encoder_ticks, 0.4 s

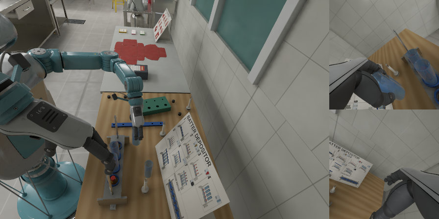R joints 121 31 -50 73 66 -114 31, 553 -250 543, 0 0 -100, 100 0 0, 96, tips 15 -12 123, 21 106 124, 4 106 125. L joints 91 36 -78 91 89 -57 -8, 569 85 210, 2 -5 -100, -50 87 -5, 33, tips 15 -23 124, 24 -71 125, 7 -71 125. Torso joints 260. Base. Camera 707 -406 856, -4 73 -69, 98 16 11
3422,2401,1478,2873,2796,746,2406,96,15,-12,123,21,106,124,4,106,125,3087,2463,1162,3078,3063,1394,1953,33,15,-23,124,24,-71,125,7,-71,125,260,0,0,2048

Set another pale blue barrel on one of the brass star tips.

3419,2402,1478,2876,2796,747,2407,96,15,-12,123,21,106,124,4,106,125,3130,2327,1106,3069,2829,1401,2347,18,16,-34,122,23,-66,124,6,-66,124,261,0,0,2048
